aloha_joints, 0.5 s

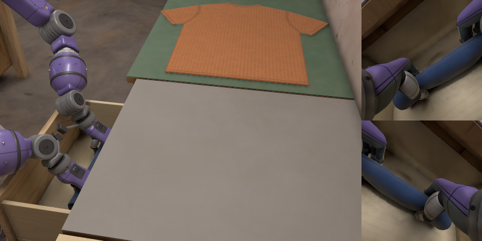R joints 48 33 -65 85 5 -51 66, 459 -141 639, -6 0 -100, 100 0 -6, 16, tips 15 25 125, 22 57 126, 4 56 126, -13 51 123. L joints 63 20 -89 78 7 -58 85, 458 26 639, -6 0 -100, -100 0 6, 17, tips 16 -27 125, 21 -60 126, 4 -59 126, -12 -55 122. Torso joints 446. Base. Camera 851 -809 1508, -13 77 -62, 99 17 1
[1.097, 0.344, -1.546, 1.356, 0.113, -1.015, 1.491, 0.18, 0.016, -0.027, 0.125, 0.021, -0.060, 0.126, 0.004, -0.059, 0.126, -0.012, -0.055, 0.122, 0.835, 0.580, -1.134, 1.479, 0.094, -0.882, 1.149, 0.17, 0.015, 0.025, 0.125, 0.022, 0.057, 0.126, 0.004, 0.056, 0.126, -0.013, 0.051, 0.123, 0.446, 0.000, 0.000, 0.000]

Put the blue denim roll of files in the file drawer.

[1.098, 0.346, -1.545, 1.362, 0.115, -1.018, 1.490, 0.79, 0.015, -0.002, 0.124, 0.021, -0.093, 0.125, 0.004, -0.092, 0.126, -0.013, -0.092, 0.122, 0.835, 0.581, -1.134, 1.481, 0.095, -0.882, 1.148, 0.84, 0.015, 0.001, 0.125, 0.020, 0.099, 0.123, 0.004, 0.097, 0.123, -0.013, 0.092, 0.121, 0.446, 0.000, 0.000, 0.000]
